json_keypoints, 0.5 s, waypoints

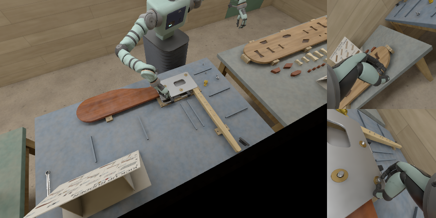R 558 -472 45, 0 0 -100, 96 27 0, 9, tips 15 24 90, 15 55 92, 5 37 62. L 467 355 150, 0 0 -100, -98 20 0, 12, tips 13 -27 104, 18 -52 105, 3 -52 105. Base. Camera 1018 -820 845, -42 31 -85, 62 78 -3
{"right": {"points": [558.2, -471.7, 165.0, 544.4, -475.9, 45.0, 572.1, -468.0, 45.0], "thumb": [14.7, 24.2, 90.4], "index": [14.5, 54.7, 91.7], "middle": [5.2, 36.8, 61.9]}, "left": {"points": [466.0, 354.7, 270.2, 450.6, 357.8, 150.1, 482.4, 351.3, 150.3], "thumb": [13.0, -26.5, 104.1], "index": [17.9, -51.5, 105.3], "middle": [3.4, -51.5, 104.7]}, "base": [0.0, 0.0, 0.000]}

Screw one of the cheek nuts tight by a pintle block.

{"right": {"points": [561.8, -464.6, 165.7, 549.3, -472.6, 45.7, 573.8, -457.1, 45.6], "thumb": [15.9, 24.7, 90.5], "index": [14.2, 54.7, 91.1], "middle": [5.2, 36.2, 61.4]}, "left": {"points": [465.8, 356.4, 269.8, 450.4, 359.0, 149.7, 482.6, 352.4, 149.9], "thumb": [13.1, -26.4, 104.1], "index": [17.9, -51.6, 105.4], "middle": [3.4, -51.7, 104.8]}, "base": [0.0, 0.1, 0.001]}
